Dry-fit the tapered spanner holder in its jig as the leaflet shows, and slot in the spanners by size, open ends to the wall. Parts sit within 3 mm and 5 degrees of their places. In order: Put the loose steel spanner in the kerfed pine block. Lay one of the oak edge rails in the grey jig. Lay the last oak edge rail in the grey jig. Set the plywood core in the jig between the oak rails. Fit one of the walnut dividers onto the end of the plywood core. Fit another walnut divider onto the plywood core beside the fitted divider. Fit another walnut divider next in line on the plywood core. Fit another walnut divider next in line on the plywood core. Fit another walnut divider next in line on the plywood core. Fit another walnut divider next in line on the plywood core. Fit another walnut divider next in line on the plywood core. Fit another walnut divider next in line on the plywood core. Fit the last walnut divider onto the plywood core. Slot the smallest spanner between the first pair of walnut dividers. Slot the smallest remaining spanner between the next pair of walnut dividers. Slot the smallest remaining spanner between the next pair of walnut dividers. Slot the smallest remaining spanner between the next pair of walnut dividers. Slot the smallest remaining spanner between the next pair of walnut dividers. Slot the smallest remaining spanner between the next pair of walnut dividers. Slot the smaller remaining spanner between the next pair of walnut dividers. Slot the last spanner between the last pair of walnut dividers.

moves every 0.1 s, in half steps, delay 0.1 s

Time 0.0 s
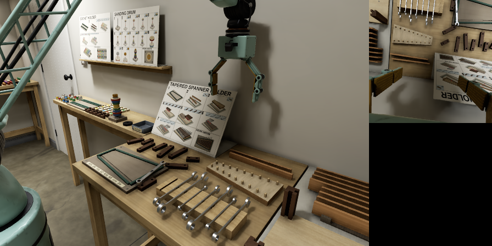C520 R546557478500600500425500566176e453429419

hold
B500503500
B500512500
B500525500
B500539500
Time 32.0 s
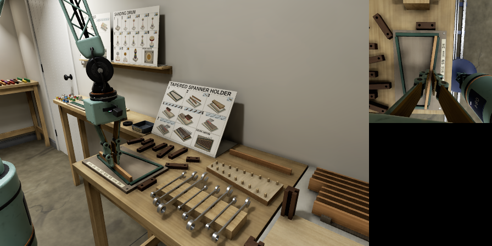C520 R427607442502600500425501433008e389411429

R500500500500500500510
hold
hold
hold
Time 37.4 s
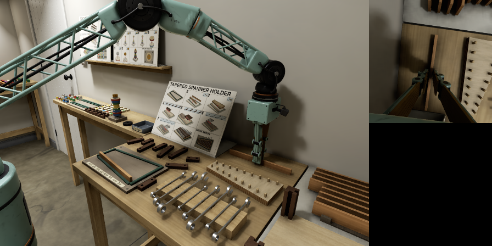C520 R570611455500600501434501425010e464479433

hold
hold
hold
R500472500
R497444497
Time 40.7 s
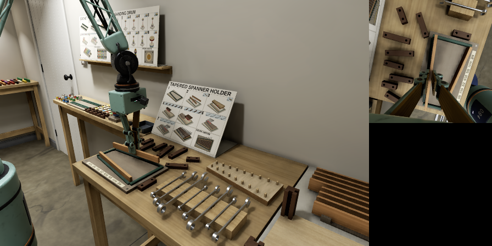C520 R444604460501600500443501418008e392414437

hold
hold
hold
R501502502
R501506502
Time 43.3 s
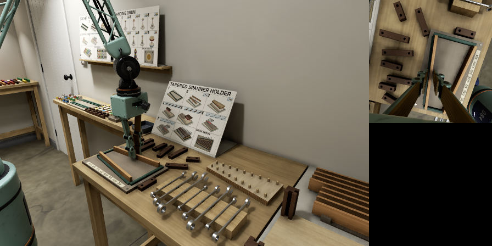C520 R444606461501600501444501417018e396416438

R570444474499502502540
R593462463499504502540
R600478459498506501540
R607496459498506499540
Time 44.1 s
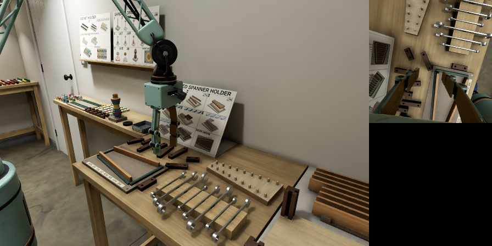C520 R480594447499600501439500421089e405419427

R607504457497506495500
R609502459497506495500
R607502459499506496500
R607502457
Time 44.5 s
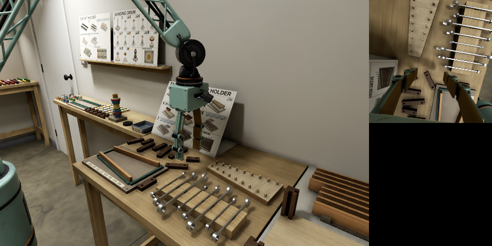C520 R502594438499600501436500423092e418426423

R607504457499504496500
R607504457497506495500
R607504457497506497500
R607502457499506496500
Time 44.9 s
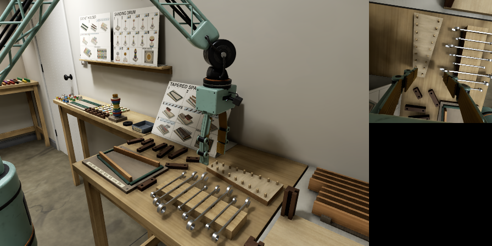C520 R523594430498600501434499425092e431436419

R607506459499506496500
R602510460
R595518464499504496500
R561528475
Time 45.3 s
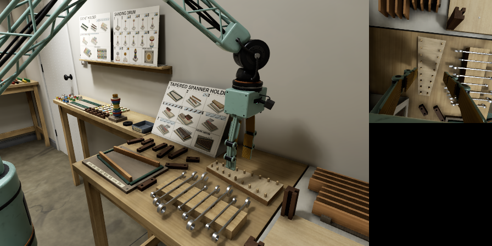C520 R545595422498600501431499427092e444448414

R524534490
R502526501
hold
hold
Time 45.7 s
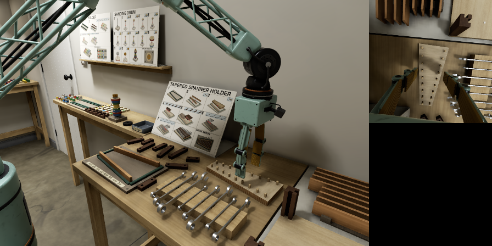C520 R550600419499600500430500428092e450455413

hold
R500516500
R500530500498498499500
R500540500
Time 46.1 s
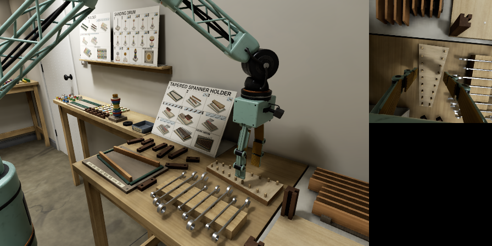C520 R550602419500600500431500428092e450455413

R499534502
R500520500
hold
R500500500
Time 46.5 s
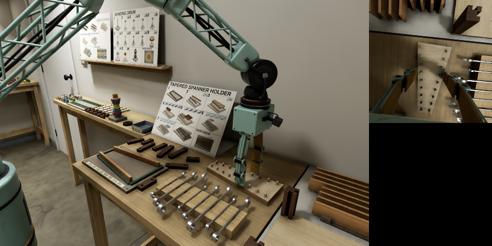C520 R550608419500600499431499428092e452458414

R500500500501500498460
R500502500501500498460
R500500500500500500460
R500500500500500500460
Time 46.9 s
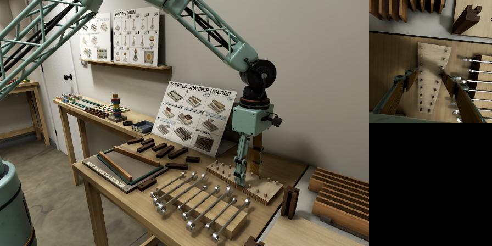C520 R550608419501600500431500428079e452457413

R500500500500500500460
R500500500500500500490
R500500500500500500490
R500500500500500500490
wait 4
R496476501
R487450503
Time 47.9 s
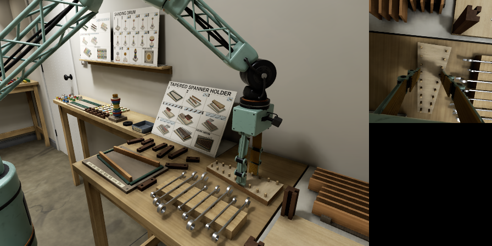C520 R550608419501600500431500428073e452457413

R462428508
R438426516
R413442522
R400462524
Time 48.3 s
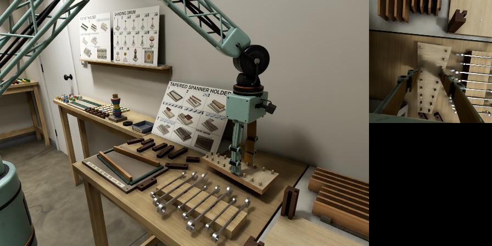C520 R543596421502600500431501428073e443447414

R396484525501498504500
R393492526
R393496526500498506500
R391498526
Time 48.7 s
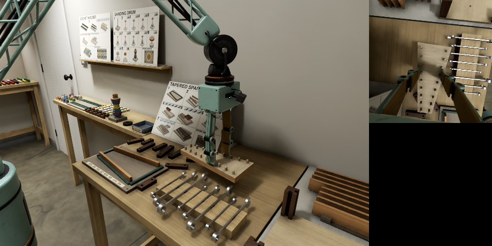C520 R522591426503600500432502427073e428433417

R391500528500498506500
R391498528
R393498526501498504500
R393498526
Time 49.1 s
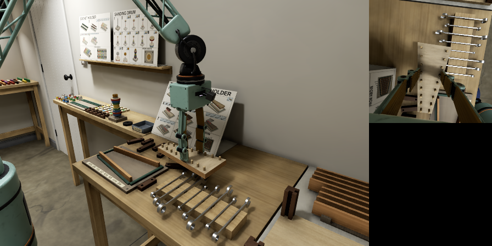C520 R499592432503600499432501426073e414424419

R391498526
R391498526
R393498526500498506500
R393500526
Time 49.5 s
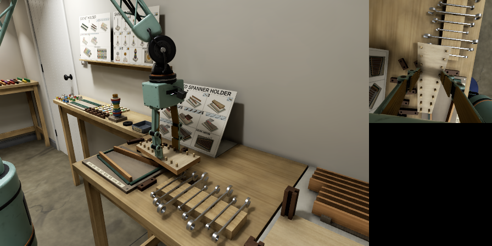C520 R477591437503600499433502426073e401416422

R393500526501498504500
R393500526501498504500
R396506525
R406514524
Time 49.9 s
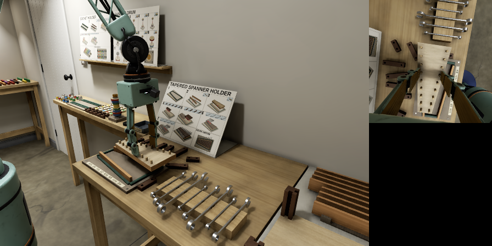C520 R455592443503600499434501425073e388410424

R440522515
R478528506
R500522500
hold
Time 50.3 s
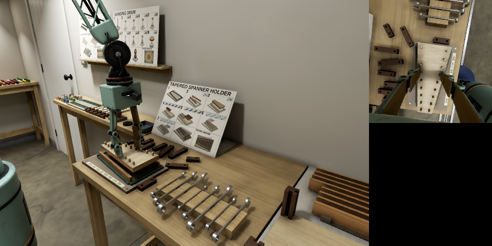C520 R442596446502600499434501425073e385409427

hold
R502498501
hold
hold
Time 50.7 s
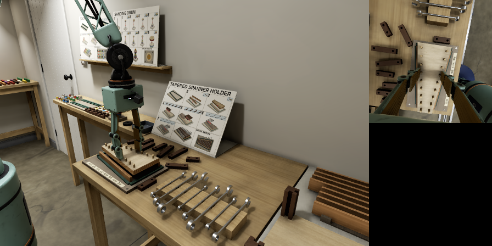C520 R442597446501600499434500425073e387410427

R500504500
R498512499
R498518499
R498520501
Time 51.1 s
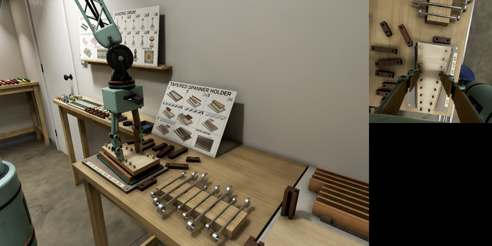C520 R442598446501600499434500425073e388410428

R495518505
R492516508
R492512506
R497512503
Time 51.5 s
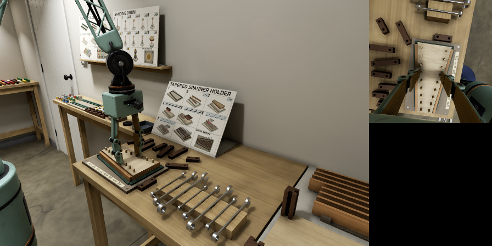C520 R441602446501600499434500425073e391412430

R500508500
R500502500502500501500
hold
R500500500
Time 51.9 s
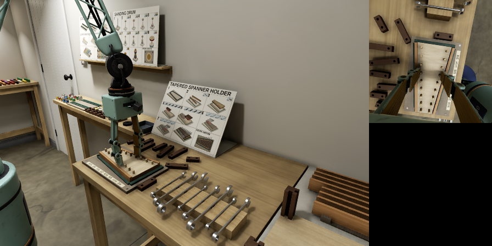C520 R441604447501600500434500425073e393413430

R500502500500500500510
hold
hold
hold
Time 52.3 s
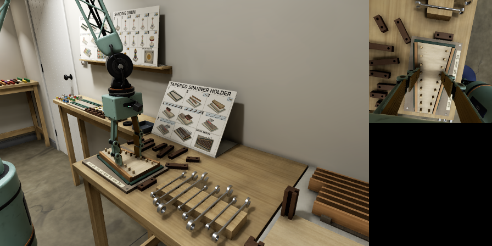C520 R441604447501600500434500425082e393413430

hold
hold
R500472500
R504448501
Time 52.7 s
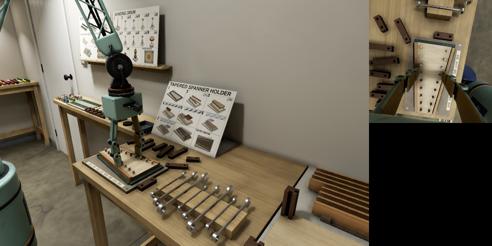C520 R441604447501600500434500425083e393413430

R526446505500510500500
R553468511500520500488
R574486516499530502500
R576492517500536500500
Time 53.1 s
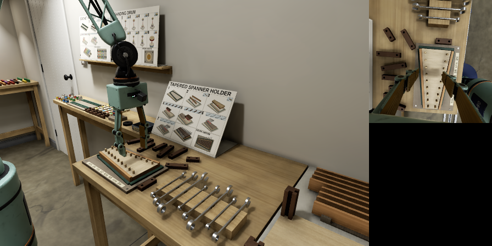C520 R448595448501600500428500431078e387410428

R582500519500540500500
R584500517501540498500
R588500518501538498500
R588502518501538498500
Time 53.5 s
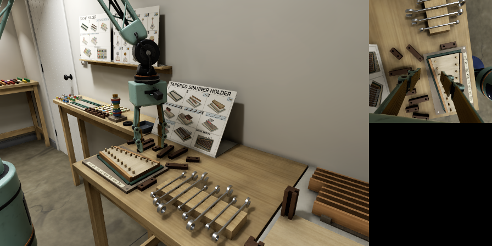C520 R465594452499600500411499454071e396415430

R586502518501538498500
R586502518501540496500
R586502520501538496500
R584502519501538496500
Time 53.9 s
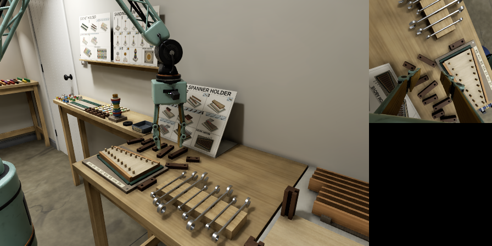C520 R483594456499600500402499481071e407421432

R574506516501538496500
R561510513501538496500
R556526514501528496500
R553540512499518496500
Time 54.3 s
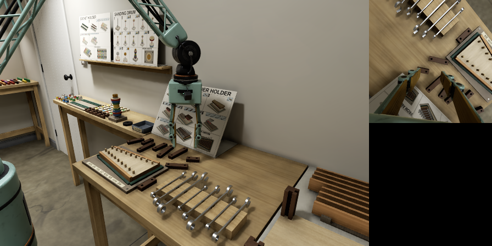C520 R497596459498600500400498508071e417428434

R537546508
R518540503501502496500
R504524499
hold
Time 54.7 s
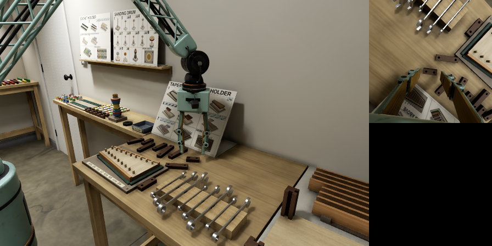C520 R504604460499600500401499513071e426435437

hold
hold
hold
R499516502
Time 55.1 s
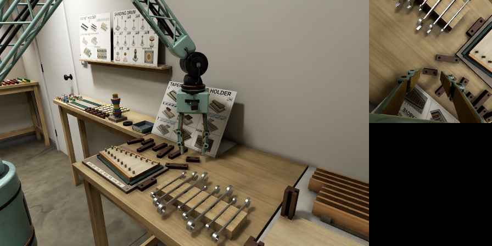C520 R504605460500600500401500513071e426435436

R501530502
R502540501
R501534498
R500520500
